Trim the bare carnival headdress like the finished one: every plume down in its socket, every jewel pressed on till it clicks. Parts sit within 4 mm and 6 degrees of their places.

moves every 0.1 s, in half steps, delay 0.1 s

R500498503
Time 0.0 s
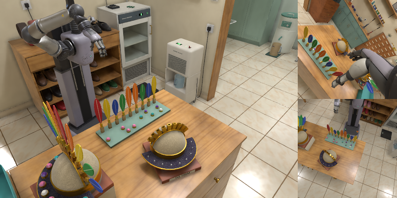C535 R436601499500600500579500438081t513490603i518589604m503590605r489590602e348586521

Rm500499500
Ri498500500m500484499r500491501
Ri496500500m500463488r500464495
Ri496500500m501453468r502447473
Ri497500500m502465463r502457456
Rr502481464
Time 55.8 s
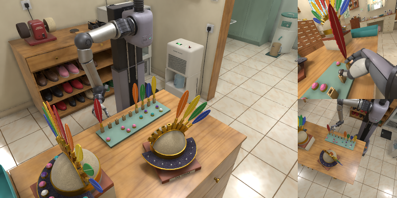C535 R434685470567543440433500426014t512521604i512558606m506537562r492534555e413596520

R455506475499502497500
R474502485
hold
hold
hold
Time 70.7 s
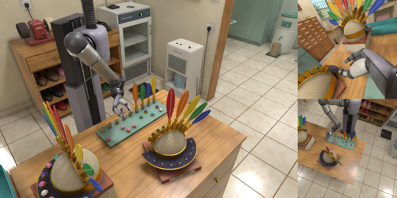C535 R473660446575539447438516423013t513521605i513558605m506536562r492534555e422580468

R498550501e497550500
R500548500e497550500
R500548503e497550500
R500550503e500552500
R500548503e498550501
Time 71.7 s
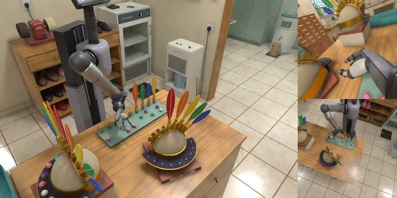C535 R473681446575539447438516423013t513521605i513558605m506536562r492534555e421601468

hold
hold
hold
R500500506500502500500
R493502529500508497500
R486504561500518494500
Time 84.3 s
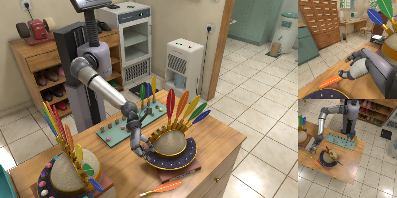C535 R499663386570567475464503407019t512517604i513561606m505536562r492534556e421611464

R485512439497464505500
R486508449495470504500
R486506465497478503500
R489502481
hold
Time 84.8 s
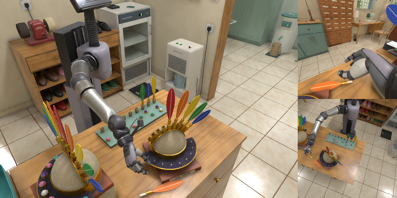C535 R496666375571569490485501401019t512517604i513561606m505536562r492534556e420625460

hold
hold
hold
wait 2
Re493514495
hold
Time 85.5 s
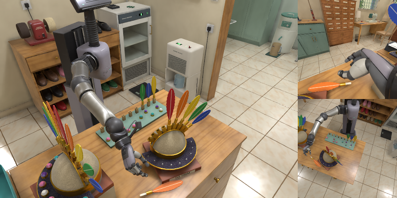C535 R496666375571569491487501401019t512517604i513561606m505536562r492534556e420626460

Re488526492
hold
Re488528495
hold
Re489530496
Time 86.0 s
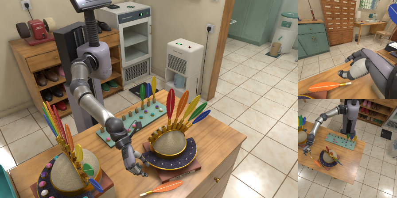C535 R495666375571569491487501401019t512517604i513561606m505536562r492534556e418630459

hold
Re495526497
hold
hold
hold
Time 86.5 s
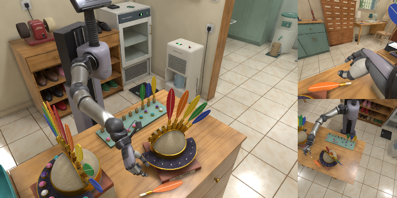C535 R495666374571570491487501401019t512517604i513561606m505536562r492534556e417634458

hold
R500498503
R500504503
R500516503e498518501
R500532503e498532501
R500546503e501542502
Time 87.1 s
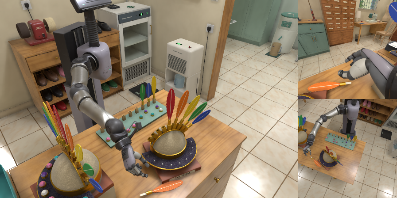C535 R495668375571569491487500401019t512517604i513561606m505536562r492534556e417637458

R498546501e501542502
R500542503e500540500
R500536503e498538501
R500532503e498536501
R500530503e498536501
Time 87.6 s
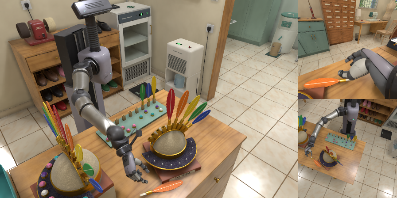C535 R495678375571569491487501401019t512517604i513561606m505536562r492534556e417645458

R498534501e497538500
R500536503e497538500
R498536501e497538500
R500536503e497538500
R500534503e500538500
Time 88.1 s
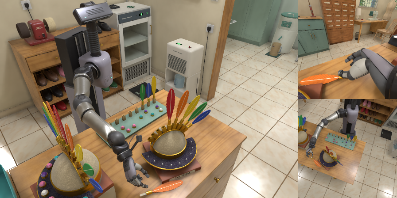C535 R495686374571569491487500401019t512517604i513561606m505536562r492534556e417653458

R500534503e497538500
R500534503e498538501
R500534503e498538501
R498534501e500538500
R498528501e498534501
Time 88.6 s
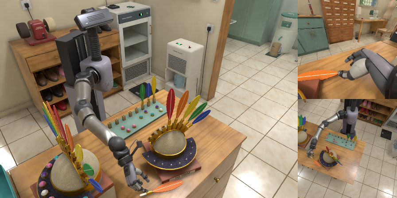C535 R495694375571569491487500401019t512517604i513561606m505536562r492534556e417661458

Re498526501
Re498516501
R500498503
hold
hold
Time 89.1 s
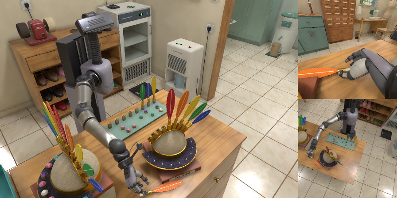C535 R495696374571569491487500401019t512517604i513561606m505536562r492534556e417664458

R501500502
R506510500497498500500
R510520499
R510528499
R508526501
R503526500
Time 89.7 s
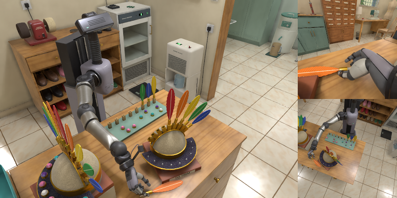C535 R497700374572569491487500401019t512517604i513561606m505536562r492534556e420666459

R501522502
hold
R500506503
hold
Rt501504500i500495500
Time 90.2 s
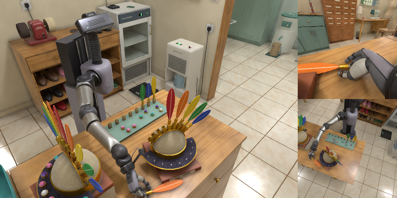C535 R497703374572569491487499401019t512517604i513561606m505536562r492534556e421668459

Rt501505500i500494500
Rt500505500i500494500
Rt500504500i500494500
Rt500504500i500494500
Rt500504500i500494500
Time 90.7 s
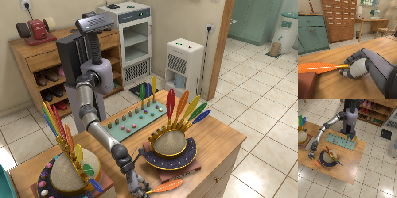C535 R497703374571569491487499401009t513524604i513553606m505536562r492534556e421668459

Rt500504500i501493500
Rt500501500i501496499
Rt500505498i501493497m500500499r500500499
Rt501506498m500500497r500500497
Rt501509498i501494498
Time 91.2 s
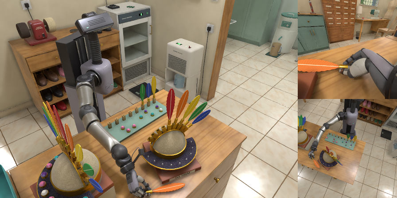C535 R497703374571569490487499401005t513525604i513548605m505537561r492534554e421668459

Rt500506499i500496500m500500497
Rt500506499m500500497r500500498
Ri501495499
Ri501494498
hold
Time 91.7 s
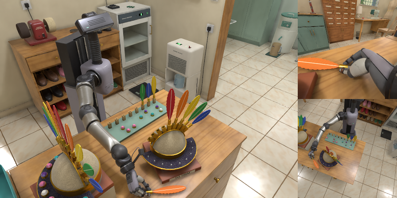C535 R497703374572569490487499401004t513526605i513548606m505537557r492534551e421668459

hold
R482496507500510500500
R465496511500520500500
R450496519500528500500
R447496524500530500500
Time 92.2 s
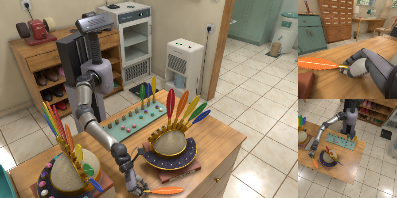C535 R493703375570570484479499402004t513525605i513548606m505537557r492534551e413666458

R450498527500530500500
R452498530500526500500
R455498533499524498500
R456496538499522498500
R456496540499520498500
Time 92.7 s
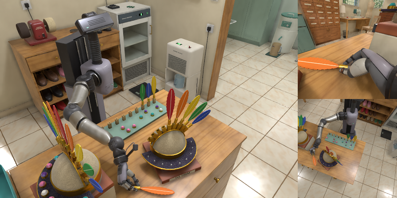C535 R482703380566569471460499408004t513525605i513548606m505537557r492534551e400664457

R456496540500518500500
R457498542500514500500
R460498542500512500500
R461500544
R461498544
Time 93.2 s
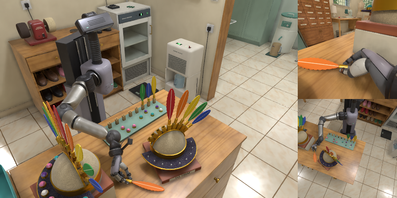C535 R473703389563569464451499413004t513525605i513548606m505537557r492534551e390664458

R461498544501498502500
R462498545500494500500
R464500547500488500500
R464500547500482500500
R465500545500476500500
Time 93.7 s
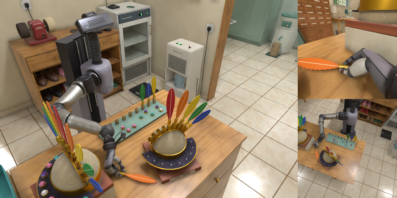C535 R465703398565569467455499411004t513525605i513548606m505537557r492534551e378666461

R465500545500474500500
R470500542500474500500
R476500536501476502500t500504499i500497499e448518528
R484500524t500501500i500499500
Rt500499500i500501500
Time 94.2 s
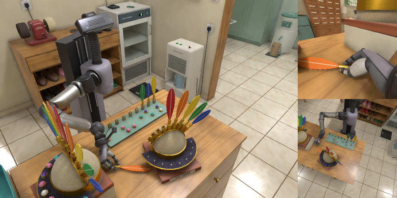C535 R459703406569569479471499404005t513525605i513549606m505537557r492534551e366669467

R500500506500496500500t500498500i500502500
R501500502t500497500i500503500
Rt500496500i499504500
Rt500495500i499509500m500500502r500500502
Rt500497500r500500503
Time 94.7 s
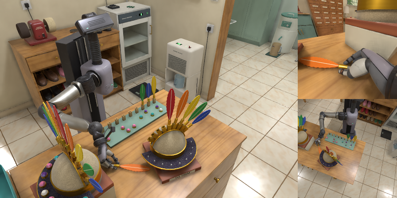C535 R459703407569569480473499404012t513521605i513554606m505537558r492534552e365669467

Rr500500503
Rm500500502r500500502
hold
Rm500500502r500500501
R501496502m500500502
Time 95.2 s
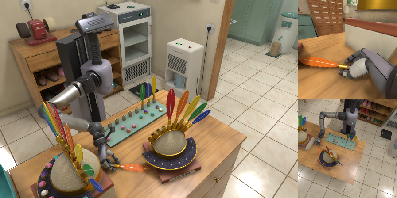C535 R459703407569569480473499404016t513519605i512559606m505537561r492534555e365669467

R501484502i500499500
R501468502t499501500
R501460502i500499499
R500460503
R500474503
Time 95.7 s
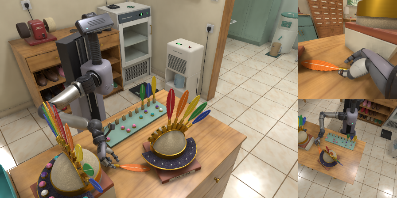C535 R459698407569569480473499404015t512520605i513558605m505537562r492534555e365669468

hold
hold
hold
hold
hold
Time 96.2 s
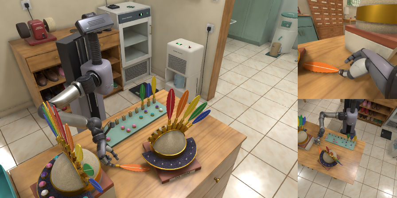C535 R459696407569569480473499404015t512520605i513558605m505537562r492534555e365669468

R502498499
hold
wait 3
R503496500503498510500t500501499
R504492499505496522500
R507488496507494533500t500501500
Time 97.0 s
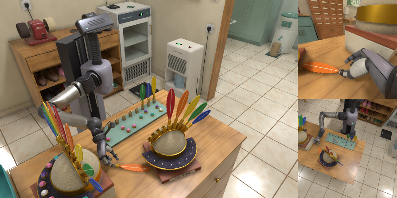C535 R459696407567571481473499404014t512521604i513558605m505537562r492534555e366669467

R510486497510492539500
R513488497511492543500
R516488494512492545500
R519490494510494546500
R520490493510494546500
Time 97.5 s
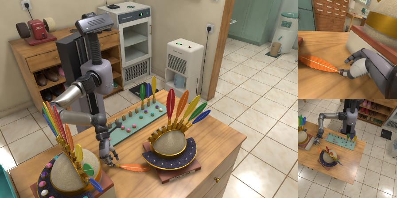C535 R460695406545589490479500402013t512521605i513558605m505537562r492534555e377665461

R522492495508496546500
R522494495508496546500
R520496496508496546500
R517498496508494546500
R510504502505492546500
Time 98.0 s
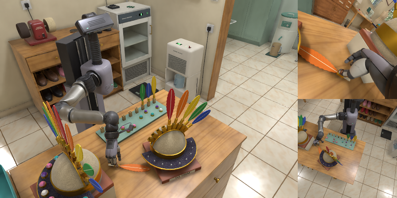C535 R464694404513599497483499402013t512521605i513558605m505537562r492534555e394660458

R504508507502492546500
R499510514501492544500
R499508514502494543500
R499506514501496536500
R499502511501498528500
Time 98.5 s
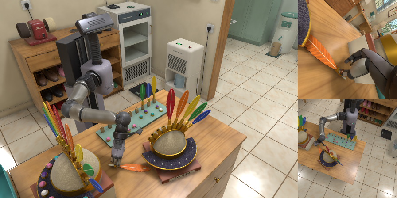C535 R463696406480598499488497401013t512521605i513558605m505537562r492534555e404658457

R499500508
hold
hold
hold
hold
R501500502e501488502
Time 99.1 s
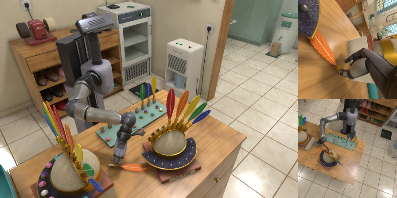C535 R463696407471596499489496401013t512521605i513558605m505537562r492534555e406658458

Re503474503
Re502464506
R498496501500500500500e505460506
Re505458509
Re506456510
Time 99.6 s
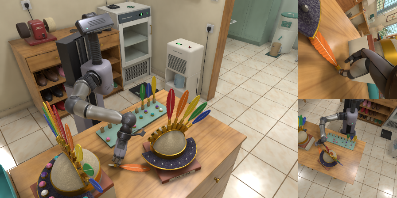C535 R463696407471596499490496401013t512521605i513558605m505537562r492534555e407651459

Re508456512
R500498503e512454514
Re514452517
Re520450520
Re522448523
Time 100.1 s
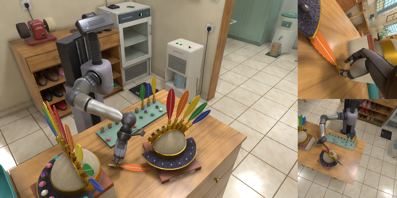C535 R463696407471596500490496401013t512521605i513558605m505537562r492534555e410641462

hold
hold
hold
hold
hold
R497504500507502499500
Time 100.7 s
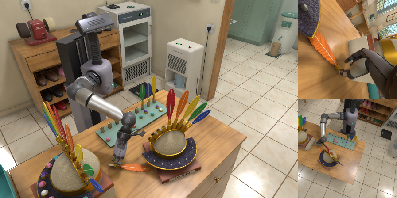C535 R463696407471596500489496401013t512521605i513558605m505537562r492534555e412636464

R493510498516502500500
R490518498518504500500
R489522499516504500500
R490524501
R490526503
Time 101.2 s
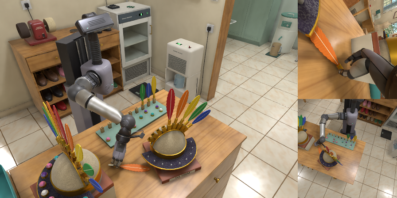C535 R462700407471595509487506401013t512521605i513558605m505537562r492534555e412639463

R493518504501500502500
hold
hold
Rt500504500i500497500
Rt500505500i500496500
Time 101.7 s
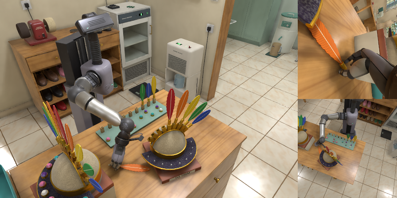C535 R460703407471595510487507401012t512522605i513558605m505537562r492534555e412640463

Rt500505500i500496500
Rt500505500i500496500
Rt500505500i500496500
Rt500505500i500496500
Rt500501500
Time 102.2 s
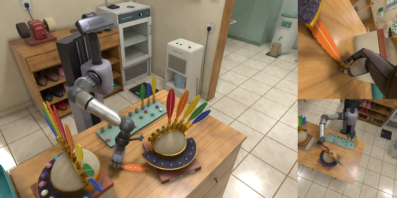C535 R460703407471595510487507401003t512529605i513553606m505537562r492534555e412640463

Rt501504499i501496499
Rt501508497i501492497m500500498r500500498
Rt501512496i502489496m500500497
R500496503r500500497
R498480504500502500500t501512496m500500497
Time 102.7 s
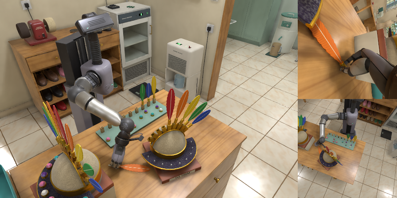C535 R460703407471595510487507401002t513530604i513551605m505537560r492534553e412640463

R494460505500506500500r500500498
R482438513500514500500m500500497r500500498
R471422522500520500500
R472404529499520498500t501511496m500500497r500500498
R483390530497516497500
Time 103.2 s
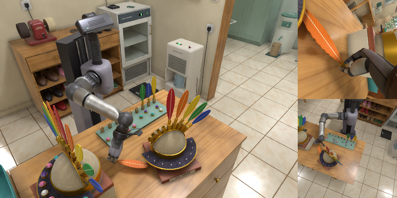C535 R457690410472595513478507403001t513530604i513551605m506537556r492534550e408635464

R507394523492514488500m500500498r500500498
R528410518486516478500
R543436511481520469500m500501498r500501498
R550454510477522464500
R552468508476522463500
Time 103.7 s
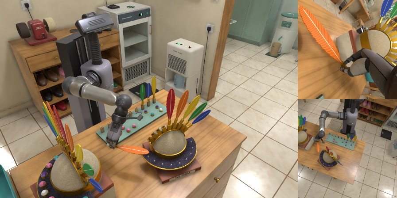C535 R462673413489599506466502406002t513530604i513551605m506538553r492535548e407629467

R552472508476522463500
R550472510477522464500r500501499
R549470511477522464500
R549466511477522464500
R549464514476522463500
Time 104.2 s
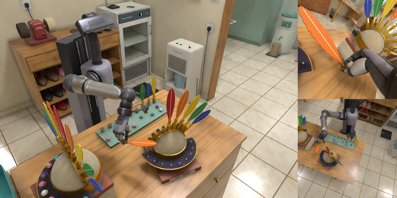C535 R474667414515598489451498413002t513530604i513551605m506538553r492536546e408627469

R547464515476524463500
R544464515476524463500
R543466513477524464500
R543466513477522464500
R541470515477522464500
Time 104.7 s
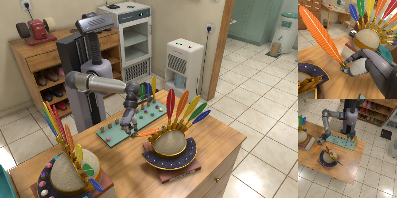C535 R484660416537587468436499423002t513530604i513551605m506538553r492536546e411624471

R540472516475522464500
R540472519475522464500
R540472519475522464500
R540472519477524464500
R539472522477524464500
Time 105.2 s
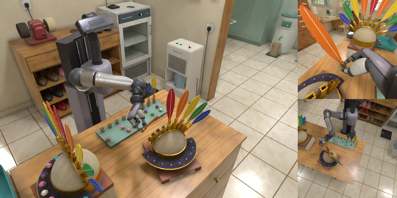C535 R493654418550568447425504434002t513530604i513551605m506538553r492536546e416622474

R538470523477524464500
R538470523476524465500
R539472524476524465500
R542476525476524465500
R548484525474524467500
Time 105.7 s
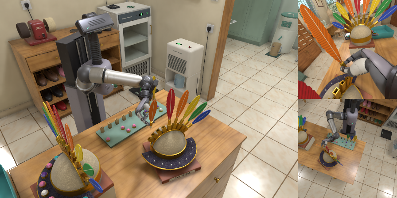C535 R502647422554544428417515447002t513530604i513551605m506538553r492536546e426620479

R549490524476524468500
R545496522481520474500
R536498517486516480500
R520500512491510487500
hold
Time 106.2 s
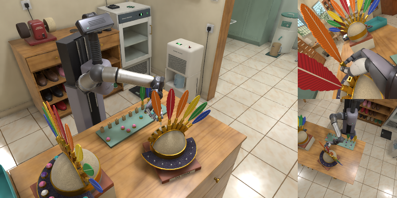C535 R510646425549525416413523456002t513530604i513551605m506538553r492536546e438623484

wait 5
R498496504
hold
hold
hold
R501504504503504500500
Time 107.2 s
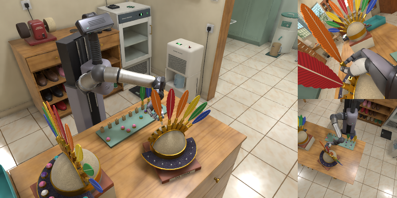C535 R510646426549523416413524457002t513530604i513551605m506538553r492536546e438623484

R504508505504510499500
R507514505506512498500
R507514505503510497500
R505516506503506497500
R505516506
